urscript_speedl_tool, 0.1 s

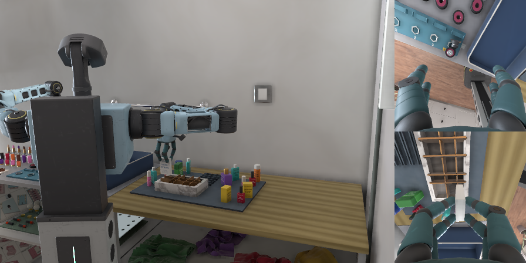R -153 438 1541, -10 99 6, -45 1 -89, 12, tips 19 -14 130, 19 14 131, -19 14 131, -19 -15 130. L -684 345 1690, 0 100 0, 100 0 0, 112, tips 19 66 131, 19 -66 131, -19 -66 131, -19 66 131. Base. Camera 599, 0 20 98, 100 2 0

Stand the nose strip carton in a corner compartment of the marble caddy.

speedl(in_tool([0.012, 0.005, 0.031, 0.00, 0.00, 0.00]), a=5) # right
rq_move(255) # right
set_thumb([0.000, 0.000, 0.000]) # right
set_index([0.000, 0.000, 0.000]) # right
set_middle([0.000, 0.000, 0.000]) # right
set_ring([0.000, 0.000, 0.000]) # right
speedl(in_tool([0.000, 0.000, 0.000, 0.00, 0.00, 0.00]), a=5) # left
rq_move(0) # left
set_thumb([0.000, 0.000, 0.000]) # left
set_index([0.000, 0.000, 0.000]) # left
set_middle([0.000, 0.000, 0.000]) # left
set_ring([0.000, 0.000, 0.000]) # left
set_base([0.000, 0.000, 0.00])
